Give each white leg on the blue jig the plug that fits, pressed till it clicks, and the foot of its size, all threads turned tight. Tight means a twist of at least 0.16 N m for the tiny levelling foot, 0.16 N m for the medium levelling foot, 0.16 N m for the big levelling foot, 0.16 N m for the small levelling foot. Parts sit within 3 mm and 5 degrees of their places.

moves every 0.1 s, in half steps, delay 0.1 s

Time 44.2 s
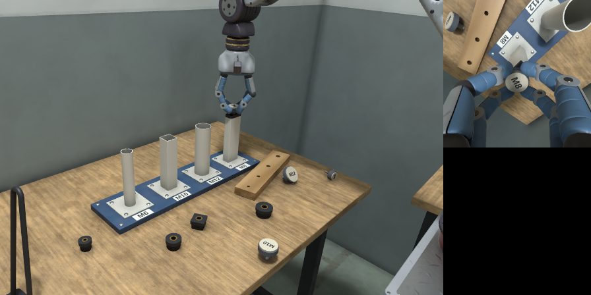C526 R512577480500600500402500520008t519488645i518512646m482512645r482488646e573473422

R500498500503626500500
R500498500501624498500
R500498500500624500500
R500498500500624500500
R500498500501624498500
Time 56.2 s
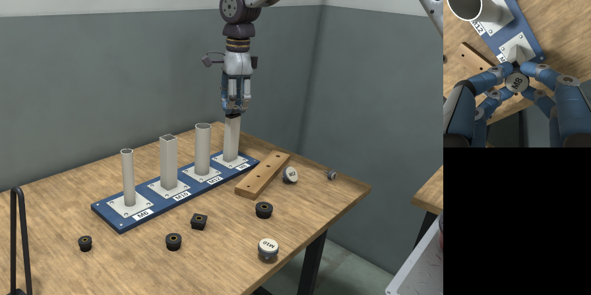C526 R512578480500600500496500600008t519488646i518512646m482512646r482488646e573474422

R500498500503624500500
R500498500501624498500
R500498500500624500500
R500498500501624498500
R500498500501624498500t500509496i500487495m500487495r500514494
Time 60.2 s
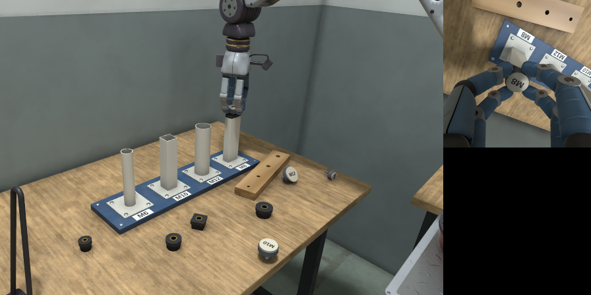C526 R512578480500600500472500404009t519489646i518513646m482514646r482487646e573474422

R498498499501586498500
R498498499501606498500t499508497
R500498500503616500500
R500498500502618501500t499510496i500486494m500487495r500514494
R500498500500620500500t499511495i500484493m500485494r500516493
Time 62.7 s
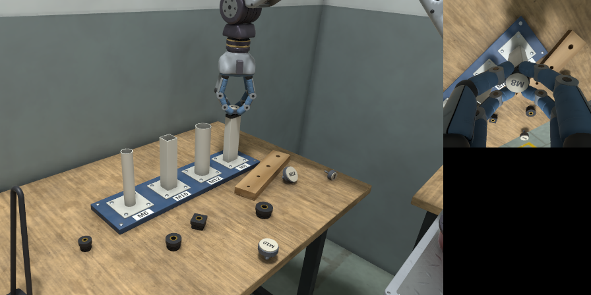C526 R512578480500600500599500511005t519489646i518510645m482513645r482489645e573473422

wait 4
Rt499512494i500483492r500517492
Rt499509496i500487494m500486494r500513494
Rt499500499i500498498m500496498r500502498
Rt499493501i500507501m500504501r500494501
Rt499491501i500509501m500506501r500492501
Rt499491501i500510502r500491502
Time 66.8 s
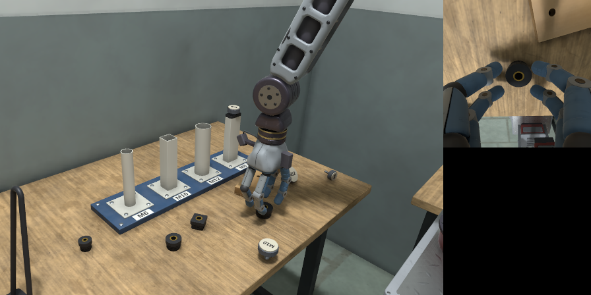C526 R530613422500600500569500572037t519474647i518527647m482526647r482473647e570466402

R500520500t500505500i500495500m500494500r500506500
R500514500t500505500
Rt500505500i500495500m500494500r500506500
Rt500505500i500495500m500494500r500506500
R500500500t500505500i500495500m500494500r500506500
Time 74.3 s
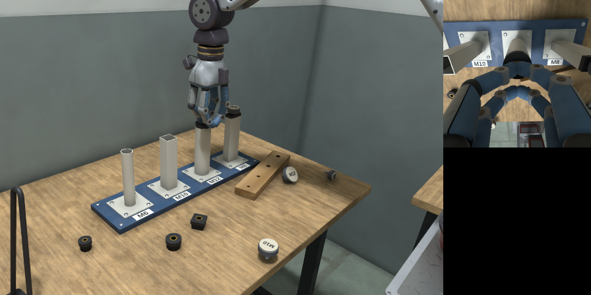C526 R496579457499600501569500572000t518496645i518505645m482505646r482495646e566473411

R502544501t500536470i500451451m500450449r500550449
R502548501m500451450
Rt500534472i500451452r500549450
R503536502t500531477i500453459m500454457r500547456
R502520504t500518491i500469481m500470479r500531479
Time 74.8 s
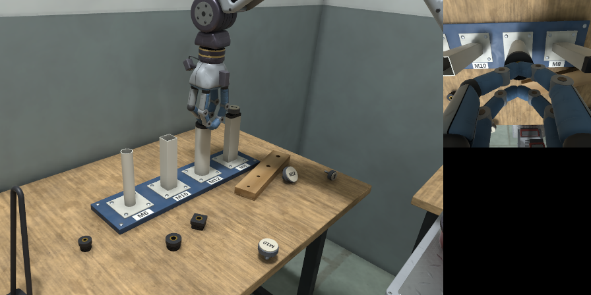C526 R496580456497600502569500572000t518497643i518506644m482504646r482496646e566472411

R502502504t500500501i500494498m500495497r500505497
R500486503t500492504i500505502m500506501r500494501
R500482500
R500486500t500496501
hold
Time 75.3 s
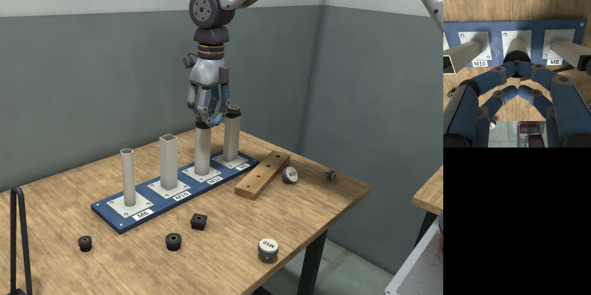C526 R496577457500600500569500572003t518490647i518509646m482509646r482491647e567472411

hold
hold
R513480499502486504500t500497500i500504500m500503500r500496500
R527460500505470506500t500493500i500507500m500507500r500493500
R556452498513444512500t500490500i500510500m500510500r500490500
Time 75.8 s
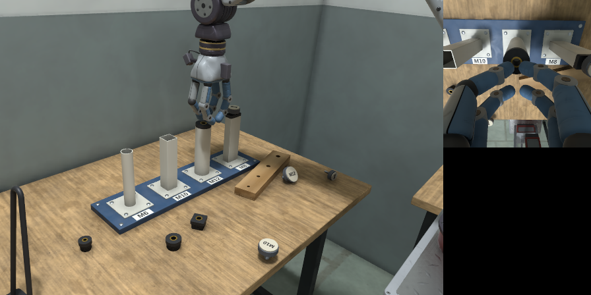C526 R499573457498600502562500579010t518487646i518513646m482512647r482487647e570469409

R577464499520422517500t500489500i500512500m500512500r500489500
R593472498530408519500t500489500i500512500m500512500r500488500
R593484498538404515500t500489500i500513500m500512500r500488500
R590494496543404509500t500489500i500512500m500512500r500487500
R586502498544404500500t500490500i500511500m500511500r500489500
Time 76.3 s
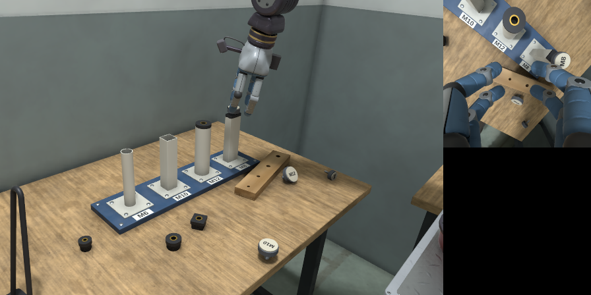C526 R517567457478596518498481598040t518472647i518528646m482528647r482472647e590456399

R581510497543404489500i500507500m500507500
R578516497538406481500
R574524499534408473500
R569532500531408468500
R564542500524408463500
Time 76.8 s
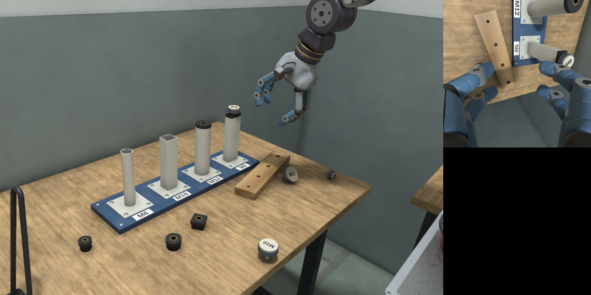C526 R539572457471591529420460546057t518464646i518536646m482536647r482464647e606450391

R560550502516408460500
R552558503506408457500
R543564502499410457500
R533572502489412460500
R526578502484412464500
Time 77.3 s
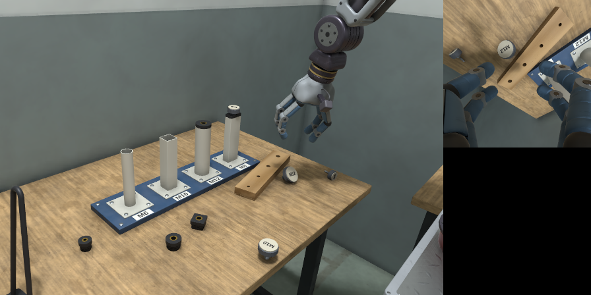C526 R552587457486598515405492469057t518464646i518536646m482536647r482464647e600454402

R518580503484422471500
R509572501485438479500
R503556502489460487500
R500540500492480494500
R500520500
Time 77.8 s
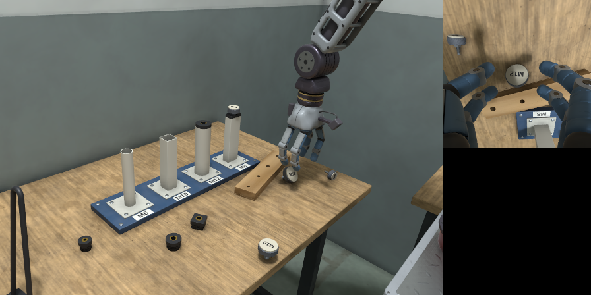C526 R555604457500600500430500429057t518464646i518536646m482536647r482464647e589463417

R500508500500498500500
hold
hold
R500510503500498500500
R500522507500494500500
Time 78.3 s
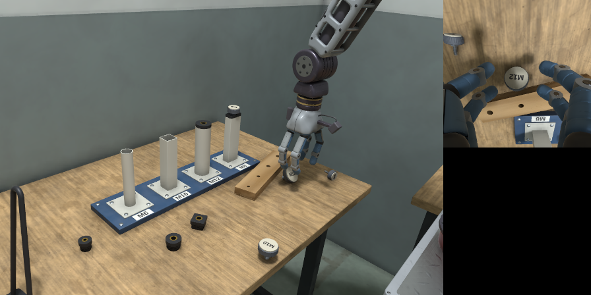C526 R555605457500600500431500428057t518464646i518536646m482536647r482464647e588464418

R499532504
R499534502
R500532500
R500528500t500502500i500498500m500498500r500502500
R500520500t500505500i500495500m500495500r500505500
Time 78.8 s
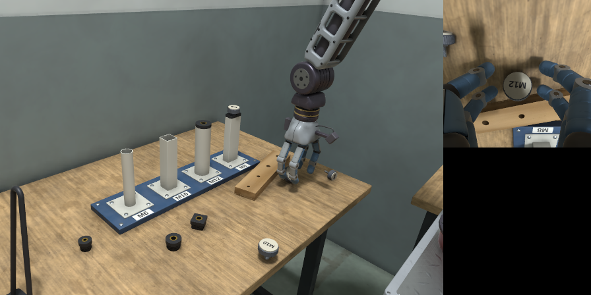C526 R555613458500600500433500426057t518464647i518536646m482536647r482464647e584468423

R500514500
R500508500t500505500i500495500m500495500r500505500
Rt500505500i500495500m500495500r500505500
Rt500505500i500495500m500495500r500505500
Rt500504499i500495499m500494499r500506499
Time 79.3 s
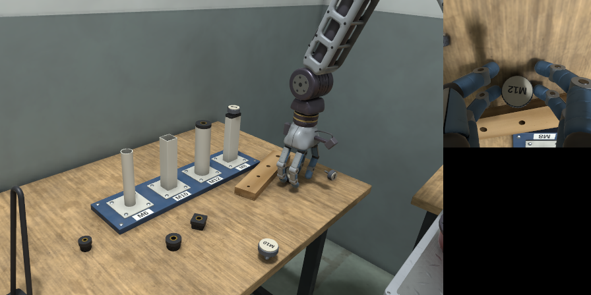C526 R555616458500600500433500426043t518471647i518530646m482530647r482470647e583469424

Rt500507498i500489497m500488497r500513497
Rt500511497i500483495m500480494r500520494
Rt500510497i500485495m500480494r500520494
Rt500495502i500507503m500498500r500502500
R500496500
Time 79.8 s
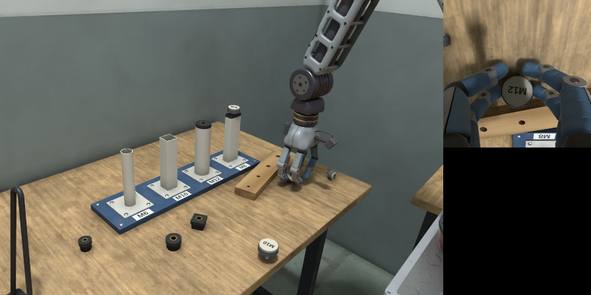C526 R555616458500600500433500426016t518482644i518514642m482528647r482472647e583469424

R500480500501498498500i500513504
R497458500501494496500
R490432500504484488500m500496499r500504499
R479414502505476479500
R459402505505466469500r500505499
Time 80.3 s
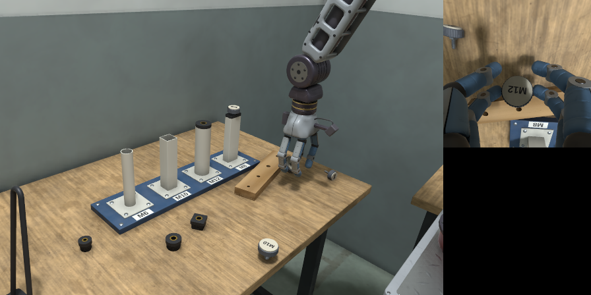C526 R553603458508600503441507420038t518473647i518527646m482529647r482471647e585464416

R443402508502458462500m500495499
R430410509500454458500r500506499
R423420508499454457500m500494499
R414432510496454455500
R407440509492456453500r500506499
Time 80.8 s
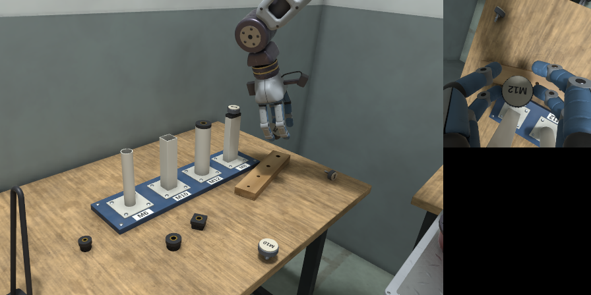C526 R537580460539591513481522404038t518473647i518527646m482529647r482471647e574467409

R400450512488458452500m500493499r500507499
R396454511487460453500r500507498
R396464511484464457500m500492499
R400476512485470462500r500508498
R416492511488478469500m500492498
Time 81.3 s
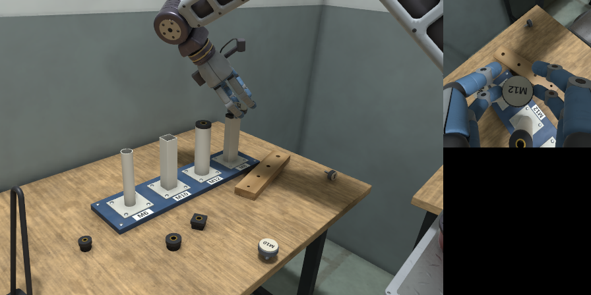C526 R512568463566572521520510403038t518473647i518527646m482529647r482472647e549488411

R433502508491486479500m500491498
R456512506493490485500
R478516504497494490500r500509498
R492512501m500491498
R497506500498500499500m500490497
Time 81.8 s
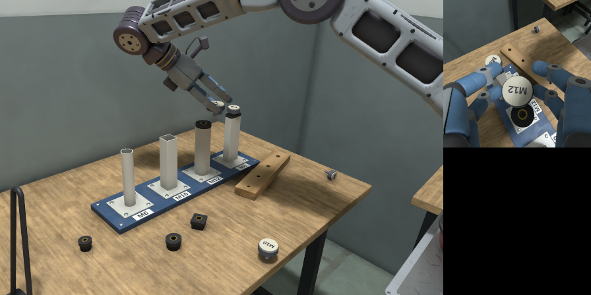C526 R502569464573564524529503404038t518473647i518527646m482529647r482472647e539502412

hold
Rr500510498
Rm500490497
R498500499m500489497
R491500496
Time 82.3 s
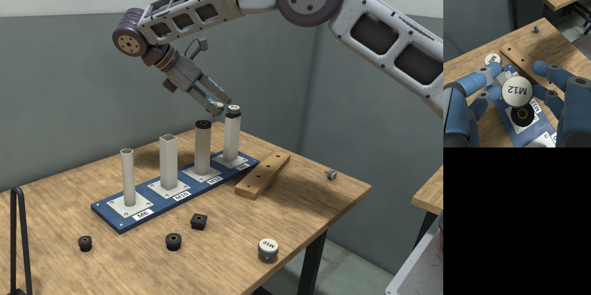C526 R501569464573565523529502404038t518473647i518527646m482528646r482471647e538503413

R481502489497500500500r500511498
R477504488m500489498
R478504489r500512498
R481504492498500499500r500512497
R486506492m500488498
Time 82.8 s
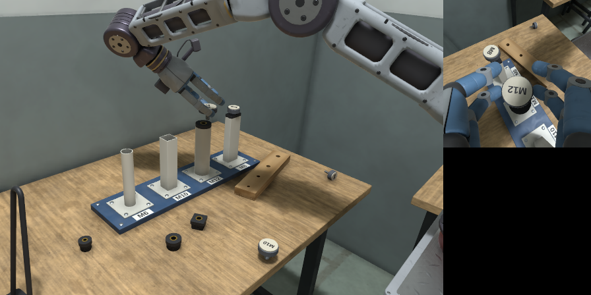C526 R497570462573565522529501404038t518473647i518527646m482528647r482471647e536507412

R490506493r500512497
R494504495499500502500m500487497r500512497
R496508499
R499510502r500513497
R500512500
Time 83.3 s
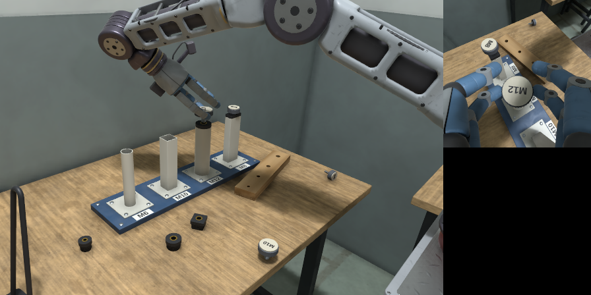C526 R495572461573565522529500404038t518473647i518527646m482528647r482472647e534511412

R503510500m500486497
R500508500m500486496
Rr500514496
hold
Rm500485496
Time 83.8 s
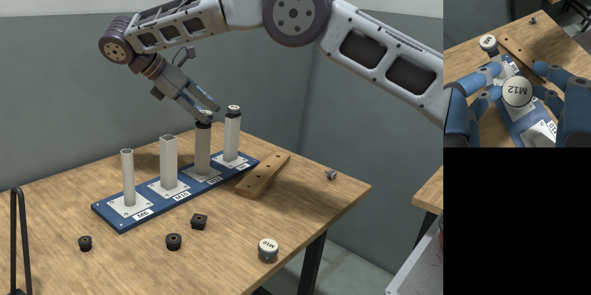C526 R495573461573565521529500404038t518473647i518527646m482528647r482472647e534511412

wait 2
R500504500
R500508500t500498500i500502500m500486496r500513496
Rt500495500i500505500m500490497r500509497
Rt500491500i500509500m500495497r500504498
Rt500490500i500511500m500500498r500499499
